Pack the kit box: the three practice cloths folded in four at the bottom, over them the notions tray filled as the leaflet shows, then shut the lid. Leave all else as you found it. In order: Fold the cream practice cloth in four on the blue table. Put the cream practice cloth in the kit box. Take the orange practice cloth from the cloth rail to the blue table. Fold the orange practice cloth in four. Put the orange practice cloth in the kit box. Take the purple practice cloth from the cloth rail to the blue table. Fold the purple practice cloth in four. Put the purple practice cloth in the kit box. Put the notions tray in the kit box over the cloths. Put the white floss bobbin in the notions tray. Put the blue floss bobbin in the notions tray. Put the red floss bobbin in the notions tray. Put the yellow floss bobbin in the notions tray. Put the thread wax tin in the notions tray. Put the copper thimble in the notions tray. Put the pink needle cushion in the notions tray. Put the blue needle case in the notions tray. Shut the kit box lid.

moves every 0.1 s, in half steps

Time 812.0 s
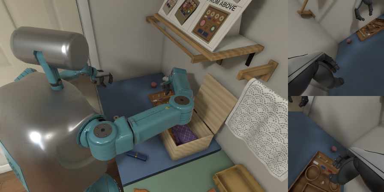C542 R538675459500600499476500597028t515525624i521568626m504568625e537619366 L443675476512598513434518427027t515475624i521432625m504432625e354663456

R513526522500474500500
R509518514502482498500
R506510507502490498500
hold
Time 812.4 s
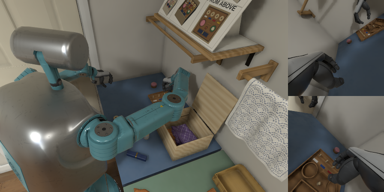C542 R540679462500600500462500593028t515525624i521568626m504568625e531624374 L443675476512598513434518427027t515475624i521432625m504432625e354663456

hold
hold
R502506502
R502514502t500501500i500499500m500499500
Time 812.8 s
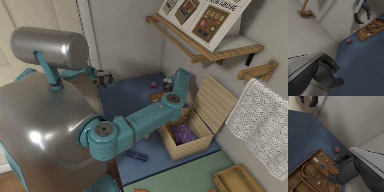C542 R541680462500600500462500593028t515525624i521568626m504568625e531624374 L443675476513598513434518427027t515475624i521432625m504432625e354663456

R500524502
R502530502i500499500m501500500
R502532502500498500500m500499500
R502534500t500501500i500499500m500500501
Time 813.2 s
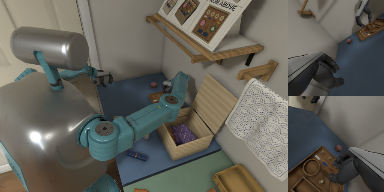C542 R541686463500600500462500592026t515526624i521567626m504567625e529628376 L443675476512598513434518427027t515475624i521432625m504432625e354663456

R500532500m500499500
R500532500
R500524500
R500518500
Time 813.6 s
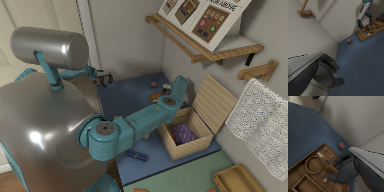C542 R541692463500600500462500592025t515527624i521566626m504567625e527631377 L443675476512598513434518427027t515475624i521432625m504432625e354663456

R500510500
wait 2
Rt500502500i500498500m500498500
Rt500506499i500495499
Rt500502500i500497500
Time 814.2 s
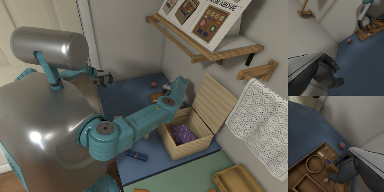C542 R541693463500600500462500592021t515529624i521564625m504565625e526632377 L443675476513598513434518427027t515475624i521432625m504432625e354663456

Rt500504499i500496499m500499500
Rt501514496i500490497m500495498
Rt500502500i500498500m500499500
Rt501507498i500495499m500497499
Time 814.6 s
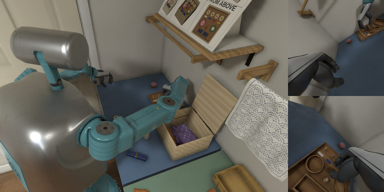C542 R541693463500600500462500592010t516535623i521559625m504562624e526632377 L443675476512598513434518427027t515475624i521432625m504432625e354663456

Rt502519493i499486495m500494498
Rt504531485i499479490m500490496
Ri499479489
Rt503530485i496477489m500490496
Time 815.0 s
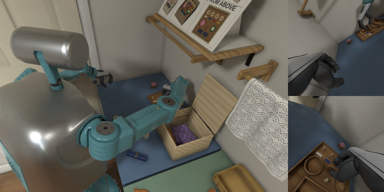C542 R541693463500600500462500592006t516537623i523557624m504560624e526632377 L443675476512598513434518427027t515475624i521432625m504432625e354663456

hold
Rt505530485
Rt505531484
hold
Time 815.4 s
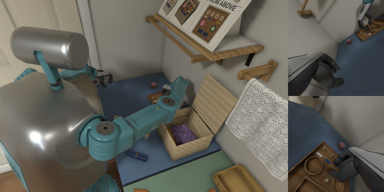C542 R541693463500600500462500592006t516537623i524557624m504559624e526632377 L443675476512598513434518427027t515475624i521432625m504432625e354663456

hold
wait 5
R498490500
R498478498
R498464498500502500500e519474486
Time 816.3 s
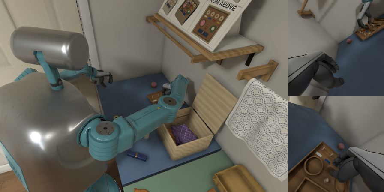C542 R541690463500600500462500592006t515537623i524557624m504560624e527631376 L443675476513598513434518427027t515475624i521432625m504432625e354663456

R495458497500506502500
R491456496500514502500
R487458495500520500500
R482462492500522500500
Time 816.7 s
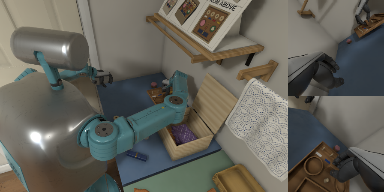C542 R539681462500600500472500596006t515537623i524557624m504560624e533624371 L443675476513598513434518427027t515475624i521432625m504432625e354663456

R480464492500524500500t506531484i496477489
R479466490500524502500
R481468490500524502500
R483470489500524502500e511458483
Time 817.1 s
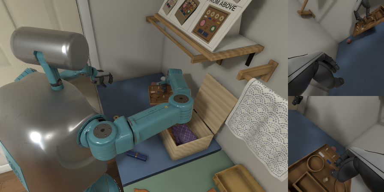C542 R535675460500600500489500599005t516538623i519558625m504558624e537617365 L443675476513598513434518427027t515475624i521432625m504432625e354663456

R488472490500524500500
R488474490500522500500
R490476490498522500500
R492474490498524500500
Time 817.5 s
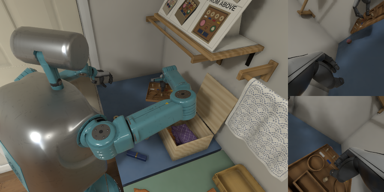C542 R532669458500600500506500600005t516538623i519558625m504558624e538609363 L443675476512598513434518427027t515475624i521432625m504432625e354663456

R489476488500524500500
R489478488500524500500t504530485
R491478488500524500500
R494480489500524500500
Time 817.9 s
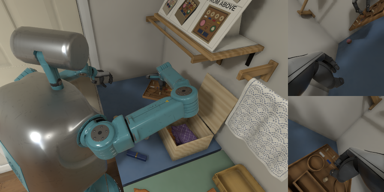C542 R530665455500600500523500597005t516538623i519558625m504558624e539604361 L443675476512598513434518427027t515475624i521432625m504432625e354663456

R495482487500524500500
R495482487500524500500
R497484486500522500500
R497488488498518500500
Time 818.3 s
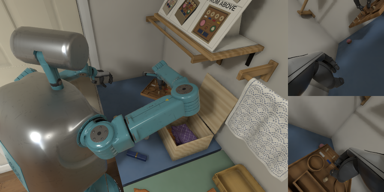C542 R529661452500600501539500592005t516538623i519558625m504558624e539601360 L443675476513598513434518427027t515475624i521432625m504432625e354663456

R498494492498512500500t503530485i501475488e496486501
R497498497500506500500
hold
hold
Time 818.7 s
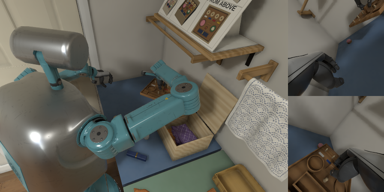C542 R529661452500600500543500590005t516538623i520558625m504558624e538599360 L443675476512598513434518427027t515475624i521432625m504432625e354662456

hold
R501496494500504500500
R501492487500508500500
R504490481502514500500
R503490477502516500500
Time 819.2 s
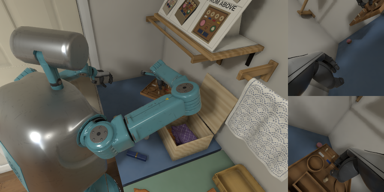C542 R529660449500600501548499588005t516538623i520558625m504558624e539598358 L443675476513598513434518427027t515475624i521432625m504432625e354662456

R505490474502518502500
R504490472502518502500t502530485i500475487
R506490472502518500500
R506490470502518500500
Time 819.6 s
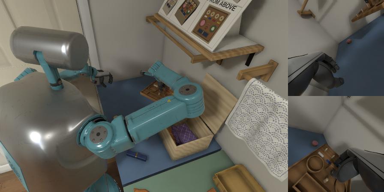C542 R531658444500600503559498581006t515538623i520558625m504558624e540596354 L443675476513598513434518427027t515475624i521432625m504432625e354662456

R506492470502518500500
R505492468502518500500
R507492468502516500500
R507494468502516500500e504492481
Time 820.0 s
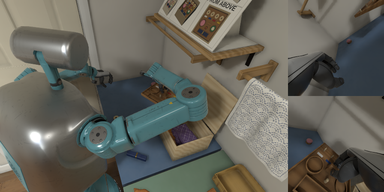C542 R532656437501600505569496572006t514538623i520558625m504559624e542595349 L443675476513598513434518427027t515475624i521432625m504432625e354662456

R507496466502518500500e504488479
R509496463502518500500
R512498461500514500500
R514498460500512500500
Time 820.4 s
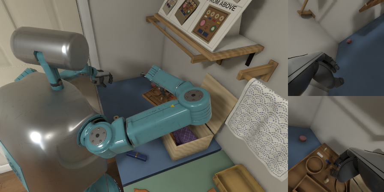C542 R534655430502600506577495564006t514538623i520558625m504559624e543594344 L443675476513598513434518427027t515475624i521432625m504432625e354663456

R516498460498510500500
R516498460498510500500
R517498457500510500500
R518500459500510500500
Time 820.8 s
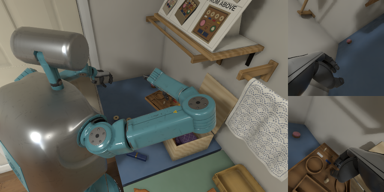C542 R537655421502600506582495558006t514538623i520558625m504559624e544595337 L443675476513598513434518427027t515475624i521432625m504432625e354663456

R520500459500510500500
R520498461500510500500e502498463
R520498461498510500500
R518498459498510500500
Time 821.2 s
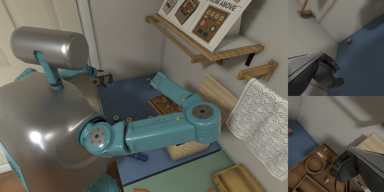C542 R541655412502600506586495551006t514538623i520558625m504559624e545595329 L443675476513598513434518427027t515475624i521432625m504432625e354662456

R518500459500508500500
R520500461500506500500
R520500459
R518502459498502500500
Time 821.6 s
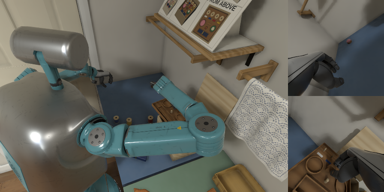C542 R545655404502600506588495547006t514538623i520558625m504559624e545598320 L443675476513598513434518427027t515475624i521432625m504432625e354663456

R518502459500502500500
R520502461500504500500
R520504461
R520504461
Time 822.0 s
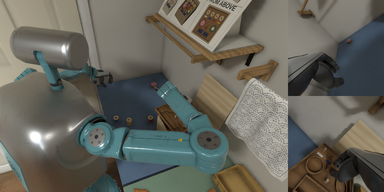C542 R549656395502600505589495546006t514538623i520558625m504559624e544602310 L443675476513598513434518427027t515475624i521432625m504432625e354662456

R521506463500502500500t504529485
R521508465
R517512474
R513512483
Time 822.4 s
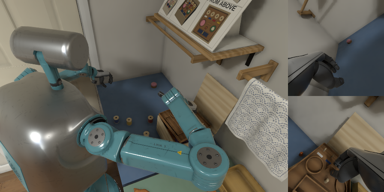C542 R554658388502600506589495545006t514537623i520558625m504559624e543606302 L443675476513598513434518427027t515475624i521432625m504432625e354662456

hold
R502502498
hold
hold
R500500500500502500500
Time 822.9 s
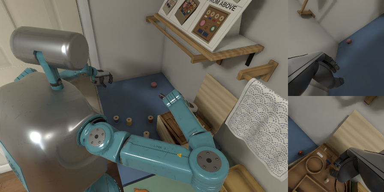C542 R554659387502600505589495545006t514537623i520558625m504559624e542607300 L443675476512598513434518427027t515475624i521432625m504432625e354662456

hold
R500500500500504500500
R500502500500504500500
R500502500498506498500
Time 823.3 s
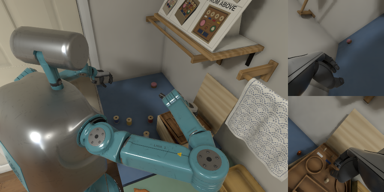C542 R554659387503600505591495542006t514537623i520558625m504559624e542607301 L443675476512598513434518427027t515475624i521432625m504432625e354662456

R500502500498506498500
R500502502
R500502500500504500500e504492507
R500502500500506500500e504492507
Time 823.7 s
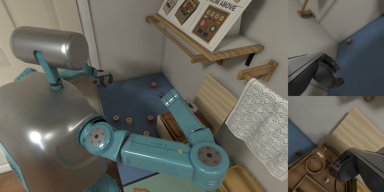C542 R554660387503600504592495539006t514537623i520558625m504559624e543606303 L443675476513598513434518427027t515475624i521432625m504432625e354662456

R500502500500506500500e502494510
R500504500498506498500t505529486i499475487e502498510
R500502500498506498500e502496510
R500502500e502498508
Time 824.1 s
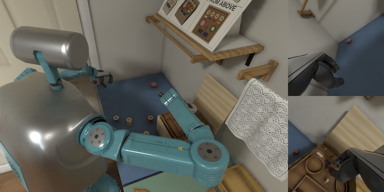C542 R554660387504600503593495535006t515537623i521557625m504559624e543605305 L443675476512598513434518427027t515475624i521432625m504432625e354662456

R500502500500504500500e501498506
R500502500500504500500e501498506
R500500500500504500500e501498506
R500500500e501498504
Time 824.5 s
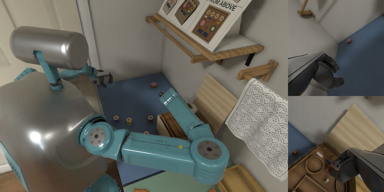C542 R555661387504600503594495533006t515537623i521557625m504559624e544604306 L443675476513598513434518427027t515475624i521432625m504432625e354662456

hold
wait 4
R500500500498500500500
hold
R500502500498502500500
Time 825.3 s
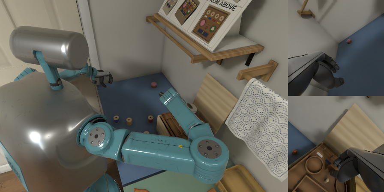C542 R555661387504600502594495533006t515537623i521557625m504559624e544604306 L443675476512598513434518427027t515475624i521432625m504432625e354662456

R500504500
R500506500
R500506500500500498500
R500508500
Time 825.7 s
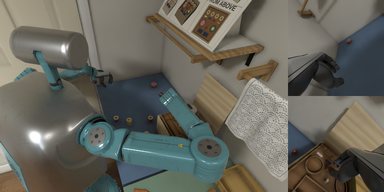C542 R555662387504600501595495532006t515537623i521557625m504559624e544604307 L443675476512598513434518427027t515475624i521432625m504432625e354662456

R500510500
R500510500
R500510500
R500510500
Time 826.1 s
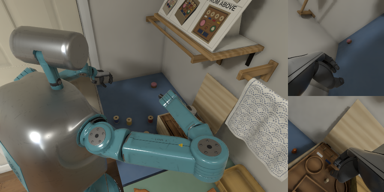C542 R555664387505600501595495532006t515537623i521557625m504559624e544605307 L443675476512598513434518427027t515475624i521432625m504432625e354662456

R500508500
R500508500
R500510500
R500510500
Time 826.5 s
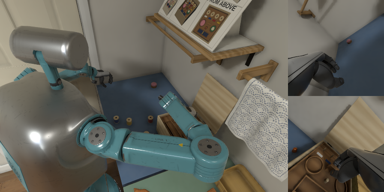C542 R555666387505600501595495532006t515537623i521557625m504559624e544606308 L443675476512598513434518427027t515475624i521432625m504432625e354662456

R500510500
R500510500
R500510500
R500510500
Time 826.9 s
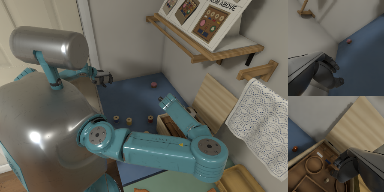C542 R555669387505600501595495532006t515537623i521557625m504559624e545606308 L443675476512598513434518427027t515475624i521432625m504432625e354662456

R500510500
R500510500
R500510500
R500510500
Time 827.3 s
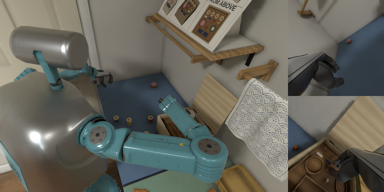C542 R555671387505600501595495532006t515537623i521557625m504559624e545607308 L443675476512598513434518427027t515475624i521432625m504432625e354662456

R500510500
R500510500
R500510500
R500508500t506529486i498474486m501491496
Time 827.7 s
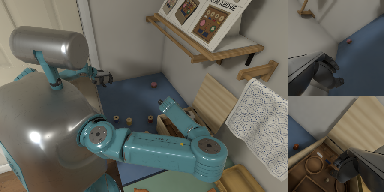C542 R555673387505600501595495532006t515537623i521557625m504559624e545608309 L443675476512598513434518427027t515475624i521432625m504432625e354662456

R500508500
R500510500
R500510500
R500510500
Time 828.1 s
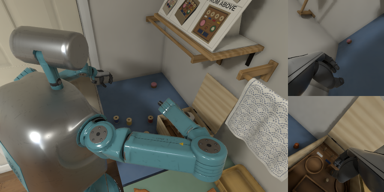C542 R555675387505600501595495532006t516537623i521557625m505559624e545608309 L443675476512598513434518427027t515475624i521432625m504432625e354662456

R500510500
R500500500
hold
R500500500
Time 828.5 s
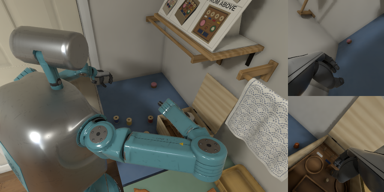C542 R555676387505600501595495532006t516537623i521557625m505559624e545609309 L443675476512598513434518427027t515475624i521432625m504432625e354662456

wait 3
Rt504525489i498478489m500493497
Rt502511496i499490496m500497498
Rt500499500i499500500m500501500
Rt500499500i499501500
hold
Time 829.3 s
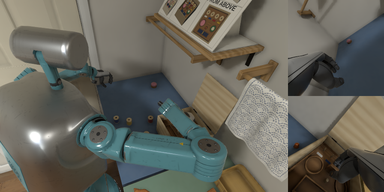C542 R555675387505600501595495532010t515535623i521559625m504560624e545609309 L443675476513598513434518427027t515475624i521432625m504432625e354662456

Rt500500499i500500499m500501500
Rt500498500i500503500m500503500
Rt500497500m500504500
Ri501503500
R500498500t500495500i500504500m500503500
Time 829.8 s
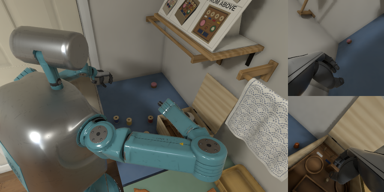C542 R555676387505600501595495532017t515532623i522563625m504564624e545609309 L443675476513598513434518427027t515475624i521432625m504432625e354662456

R500496500t500496501m500502501
R500488500t500495501i500504501m500503501
R500478500t500496501i500503501m500503501
R498468500t500496500i500504500m500504500
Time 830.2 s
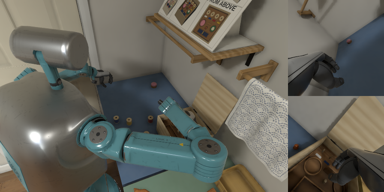C542 R555672387505600501595495532026t515526624i521567626m504568625e545608309 L443675476513598513434518427027t515475624i521432625m504432625e354662456

R494462501501498496500t500498500i500501500m500501500
R489458506502496491500t500497500i500503500m500503500
R482458510504494489500m500502500
R477462515506494489500t500496500i500504500m500504500
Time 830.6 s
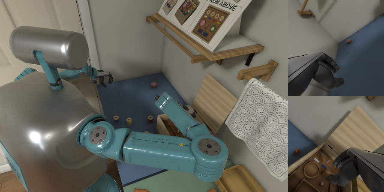C542 R552663389511599504593488534032t515523624i521571626m504571625e545606308 L443675476512598513434518427027t515475624i521432625m504432625e354662456

R475468518505496487500t500498500i500502500m500501500
R479478517504496489500t500498500i500502500m500502500
R484488512503496493500
R491496506502496498500
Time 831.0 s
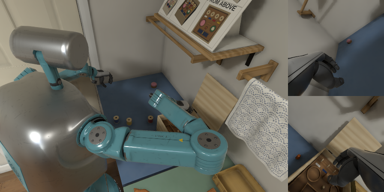C542 R548659392517598507591481537037t515521624i521573626m504573625e545604312 L443675476512598513434518427027t515475624i521432625m504432625e354662456

hold
hold
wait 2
R501500504 B500500499
R497500507e502490508 B500500497
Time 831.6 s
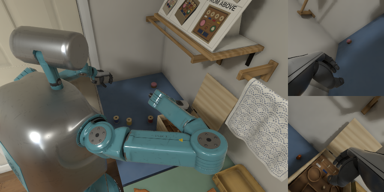C542 R548659392517598507591481537037t515521624i521573626m504573625e545604312 L443675476513598513434518427027t515475624i521432625m504432625e354662456

R496500511500498500500 B500500494
R495498515500496500500 B500500492
R494500518500496500500 B500500491
R492500522500496500500 B500500489
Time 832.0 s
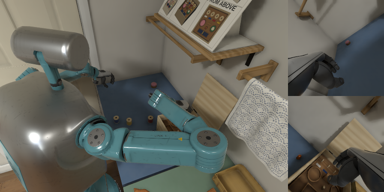C542 R548659392517598507591481537037t515521624i521573626m504573625e545603312 L447675475513598513432518429027t515475624i521432625m504432625e357662457

R491500526500494500500 B500500487
R490500529500494500500 B500500486
R488500531500494500500 B500500485
R487500535500492500500 B500500483
